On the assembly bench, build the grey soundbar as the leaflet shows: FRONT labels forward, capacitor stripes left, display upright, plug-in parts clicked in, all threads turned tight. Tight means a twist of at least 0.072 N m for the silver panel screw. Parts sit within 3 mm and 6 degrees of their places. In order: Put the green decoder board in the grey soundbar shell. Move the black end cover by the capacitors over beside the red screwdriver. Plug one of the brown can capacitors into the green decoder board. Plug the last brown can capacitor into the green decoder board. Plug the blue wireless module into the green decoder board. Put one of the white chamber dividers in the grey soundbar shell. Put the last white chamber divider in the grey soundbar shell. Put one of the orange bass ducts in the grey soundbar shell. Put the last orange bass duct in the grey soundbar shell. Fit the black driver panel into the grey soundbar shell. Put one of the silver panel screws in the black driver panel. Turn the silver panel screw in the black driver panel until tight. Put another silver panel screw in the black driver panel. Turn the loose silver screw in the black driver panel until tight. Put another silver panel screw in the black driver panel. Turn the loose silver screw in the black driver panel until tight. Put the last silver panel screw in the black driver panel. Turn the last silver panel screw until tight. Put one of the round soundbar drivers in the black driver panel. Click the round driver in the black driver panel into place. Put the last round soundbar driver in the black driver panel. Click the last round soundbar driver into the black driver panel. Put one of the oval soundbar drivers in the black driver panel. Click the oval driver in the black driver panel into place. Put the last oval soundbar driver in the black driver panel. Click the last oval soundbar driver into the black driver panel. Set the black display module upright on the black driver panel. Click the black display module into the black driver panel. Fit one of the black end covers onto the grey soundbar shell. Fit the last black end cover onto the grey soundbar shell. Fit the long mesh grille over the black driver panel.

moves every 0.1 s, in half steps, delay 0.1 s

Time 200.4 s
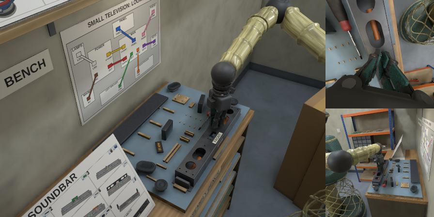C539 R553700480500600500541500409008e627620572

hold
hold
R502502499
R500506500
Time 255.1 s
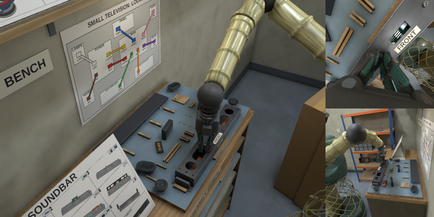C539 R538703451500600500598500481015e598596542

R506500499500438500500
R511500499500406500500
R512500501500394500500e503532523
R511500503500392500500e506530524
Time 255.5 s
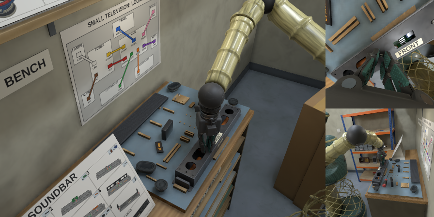C539 R539703451500600500595500530015e599600545

R508500507498394501500e508528523
R507500508500396500500e507526521
R505500509500398500500
R503500510500398500500
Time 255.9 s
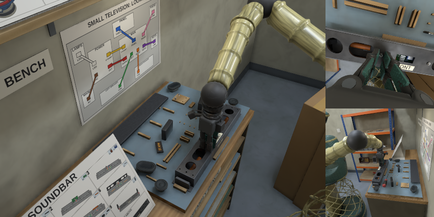C539 R541703453499600500538500593015e600606550

R503500510500396500500
R500500509500396500500
R498500508500398500500e506522515
R496500509500398500500
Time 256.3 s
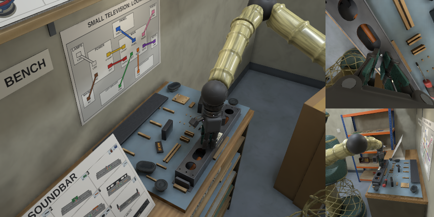C539 R541703455499600500463500593015e602610553

R493500508500398500500
R492500507500398500500e500522509
R491500505500398500500e500522509
R490500503500398500500e499518507
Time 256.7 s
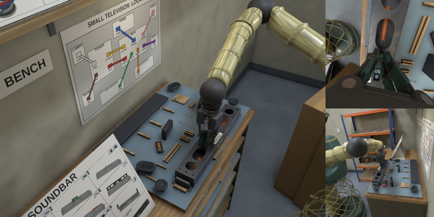C539 R540703456500600500413500550015e602614555

R489500501500396500500e494518501
R490500499500398500500
R489500497500396500500
R491500496500398500500
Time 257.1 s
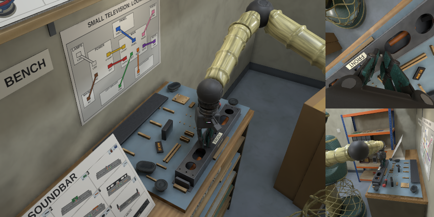C539 R537703457500600500406500466015e601617555

R492500493500398500500
R493500490500398500500e490518499
R494500489500396500500e490520499
R495500491500394500500
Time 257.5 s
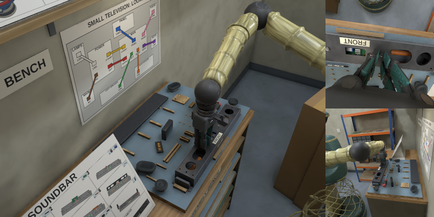C539 R536703455500600500447500415015e599621554

R498500488498392501500
R501500488498392501500
R503500489500394500500
R505500488500392500500e492518498
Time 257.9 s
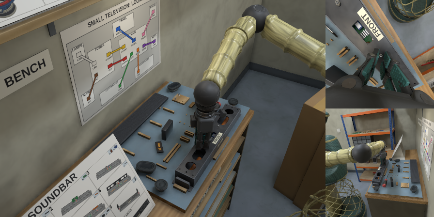C539 R535703453500600499524499403015e597623553

R505500488500400500485
R503502494500438500500
R501500497500478500500
hold
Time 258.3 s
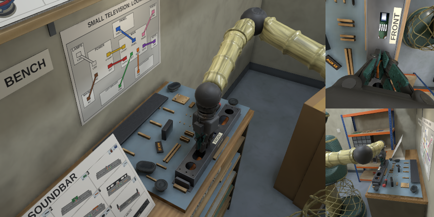C539 R536703452500600500573500432008e596625553

R500500500500508500500
R497500504500544500500
R495500507500584500500
R496500509500604500500e506492503
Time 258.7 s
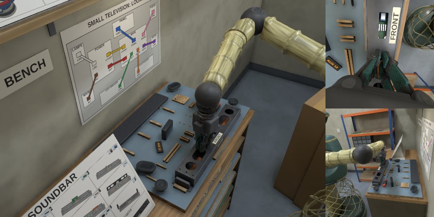C539 R536703452500600500556500417008e597623553

R497500511500608500500e506494503
R499500510502608499500e506490503
R501500511502606499500e509486504
R505500509502606499500e509488504
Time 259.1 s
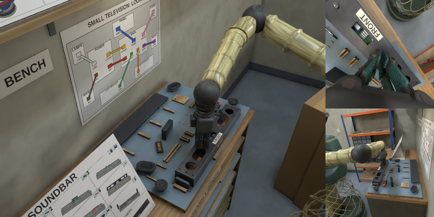C539 R535703455500600499480499402008e599621554

R507500508502604499500e509488504
R508500507502602499500e508486502
R508500507502602499500e508486502
R509500504502604499500e508482502
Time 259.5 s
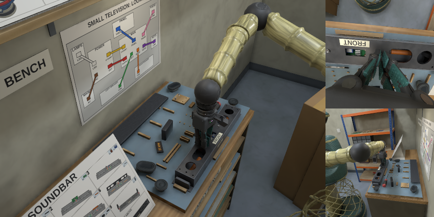C539 R536703456500600499417500444008e601619555

R510500501502602499500e505486502
R512500501502602499500
R511500499502602499500
R510500497502602499500
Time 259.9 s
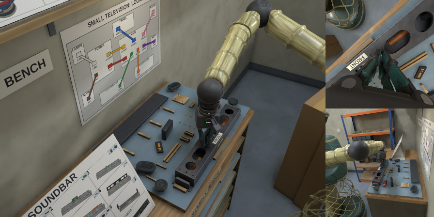C539 R539703457500600499402500517007e602615555

R509500495500602500500e502486495
R508500493500602500500e499490494
R507500492500604500500e498484492
R506500490500604500500e496480488
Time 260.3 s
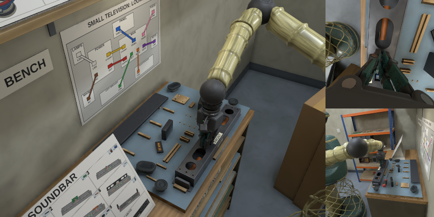C539 R541703456500600500441500581007e602611553

R503500489500602500500e495480487
R501500490499602498500e494482485
R499500489499602498500e494480485
R497500490502602499500e491480484
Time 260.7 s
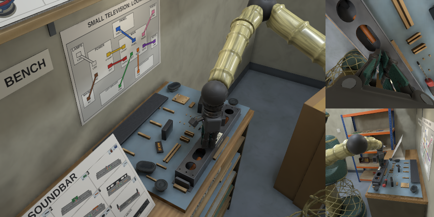C539 R541703453500600499514501599007e601607550

R495500491502602499500
R495500491500604500500
R493500492500604500500
R492500493500606500500e494476481
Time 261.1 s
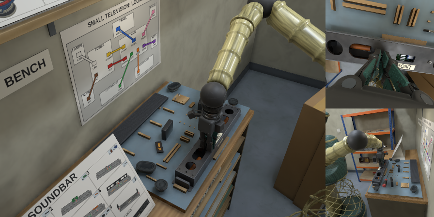C539 R540703451500600499579501562007e599602546

R489500497502608499500e493482483
R487500498500608500500
R491500500500580500500
R497500499500536500500
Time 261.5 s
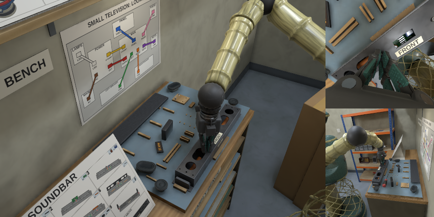C539 R538703451500600500599500489007e598597543

hold
hold
R502500499500500500510
R502500499500500500507
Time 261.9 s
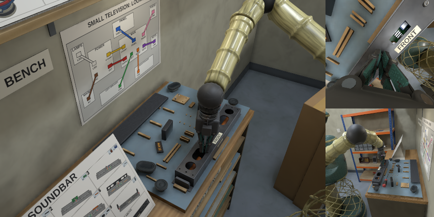C539 R537703451500600500598500481007e598597543

hold
hold
R500500500500490500500
R504500500500450500500
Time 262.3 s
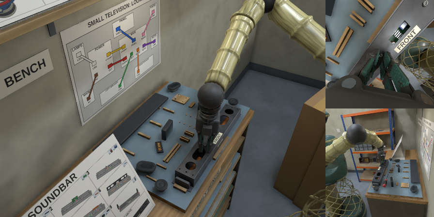C539 R538703451500600500599500483015e598597543

R509500500500412500500
R512500501500396500500e504528520
R511500503500392500500e505532522
R507500505500394500500e505532522
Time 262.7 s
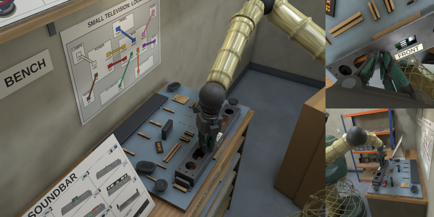C539 R540703451499600500590501543015e599602547

R508500507500396500500
R507500508500398500500
R505500509500398500500
R503500510500398500500
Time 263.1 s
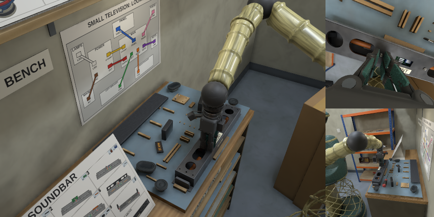C539 R541703453499600500525500597015e601607550

R499500510500398500500e507524517
R499500510500398500500e503528514
R496500509500396500500
R493498508500396500500
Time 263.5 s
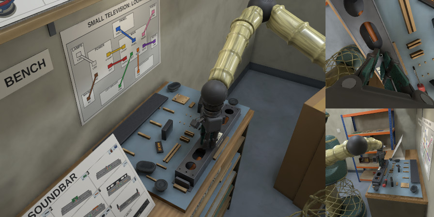C539 R541703455499600500451500587015e602612554

R492500507500398500500
R491500505500398500500
R491500505500398500500e498522505
R489500501500398500500e496522505
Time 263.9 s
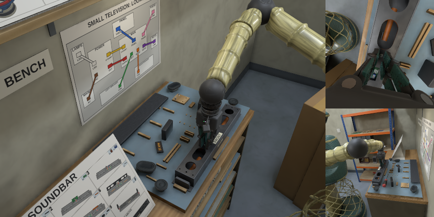C539 R539703457500600500407500537015e602615555

R490500499500398500500e495518503
R491500496500398500500e493514499
R491500496500396500500e493514499
R490500494500396500500e493512499
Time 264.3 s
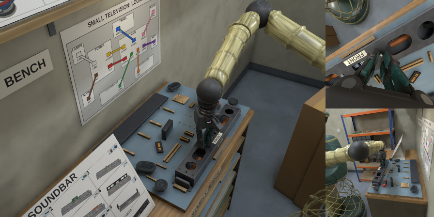C539 R537703457500600500407500463015e600619555

R492500493500398500500e492514498
R493500490500398500500
R494500489498396501500
R498500488498394501500
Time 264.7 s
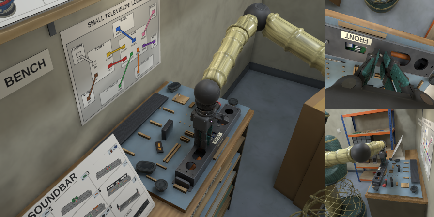C539 R535703455500600500459500409015e599621554

R501500488500392500500
R502500487500392500500e492514498
R503500489500394500500e494518501
R506500490500394500485e496512502
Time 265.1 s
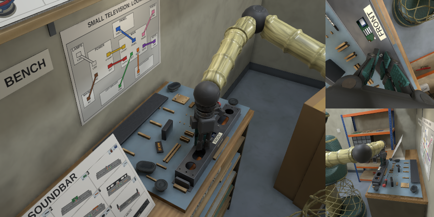C539 R535703453500600500537499407015e597624553

R505500493500424500500e498506501
R503500496500466500500
hold
R499500498500502500500
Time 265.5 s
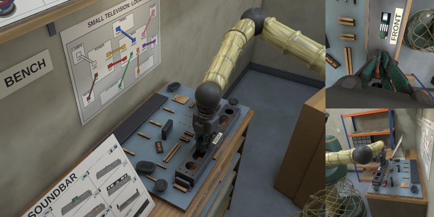C539 R536703452500600500574500432008e596625553

R498500501500534500500
R496500505501576502500
R496500509501600502500e506492503
R497500511500606500500e506494503
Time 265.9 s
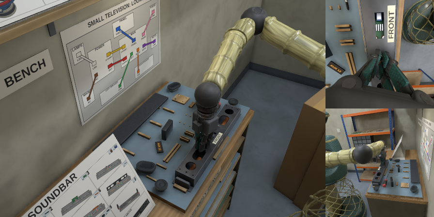C539 R535703453500600500544500410008e597623554

R499500510500606500500e506490503
R501500511500608500500e508488502
R503500510500608500500e509488504
R505500509502604499500e509486504
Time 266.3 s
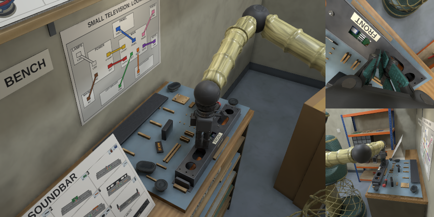C539 R535703455500600499466499406008e599621555

R507500508502604499500e509484504
R508500507502604499500e509486504
R509500504502602499500e505488502
R511500503499602498500
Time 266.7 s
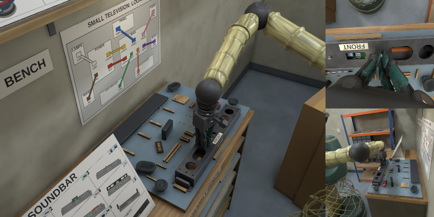C539 R537703457499600500410499456008e601618555

R510500501499602498500
R511500499502604499500
R512500496502602499500e504484498
R511500494499602498500e500492496
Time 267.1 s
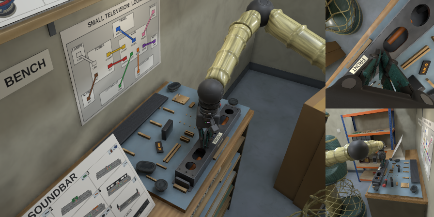C539 R539703457499600500408499539008e602615555

R508500493499602498500e500486496
R507500492500602500500e498482492
R506500490500602500500e500480491
R503500489500604500500e496482488
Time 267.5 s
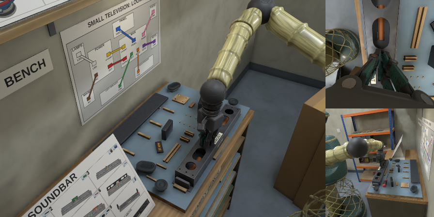C539 R541703455500600500461500592008e602611553

R501500490500602500500e496482488
R499500489500602500500e493482488
R499500489500604500500
R497500490500602500500
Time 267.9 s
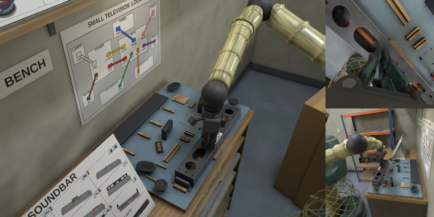C539 R541703453499600500527500596008e600607550

R495500491500602500500
R493500492500604500500e493482483
R492500493500606500500e493482483
R491500496500608500500e495478482
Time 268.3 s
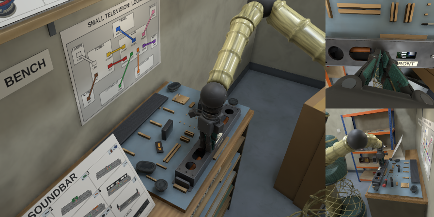C539 R540703451500600500586501551008e599602546

R489500497500608500500e497474481
R490500499500590500500e496480484
R496500500500550500500
hold
